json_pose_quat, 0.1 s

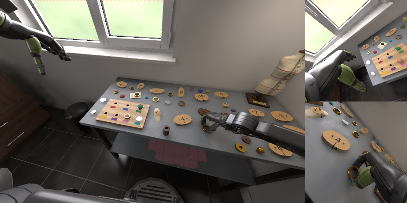R 452 -254 15, 0 1 -100, 96 27 0, 40, tips 15 15 124, 24 69 125, 6 70 125, -9 40 62, -21 40 56. L 423 418 361, 0 0 -100, -100 0 0, 96, tips 15 12 123, 21 -106 124, 4 -106 125, -13 -107 122, -28 -104 102. Base. Head 7 45. Camera 101 11 530, 71 9 -70, 13 -99 0
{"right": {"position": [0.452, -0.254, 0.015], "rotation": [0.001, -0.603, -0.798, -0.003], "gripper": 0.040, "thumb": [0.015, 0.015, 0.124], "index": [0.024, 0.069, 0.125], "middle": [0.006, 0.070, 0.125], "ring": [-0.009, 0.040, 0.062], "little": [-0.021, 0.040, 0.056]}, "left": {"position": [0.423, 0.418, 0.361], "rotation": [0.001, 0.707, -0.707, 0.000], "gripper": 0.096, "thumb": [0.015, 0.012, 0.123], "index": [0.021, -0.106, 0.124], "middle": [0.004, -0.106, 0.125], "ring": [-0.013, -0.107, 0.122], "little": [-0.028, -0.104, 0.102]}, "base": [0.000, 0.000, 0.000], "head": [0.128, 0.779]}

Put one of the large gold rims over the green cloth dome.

{"right": {"position": [0.451, -0.254, 0.013], "rotation": [0.002, -0.603, -0.798, -0.002], "gripper": 0.025, "thumb": [0.017, 0.035, 0.121], "index": [0.023, 0.060, 0.123], "middle": [0.006, 0.061, 0.123], "ring": [-0.010, 0.040, 0.059], "little": [-0.021, 0.040, 0.054]}}
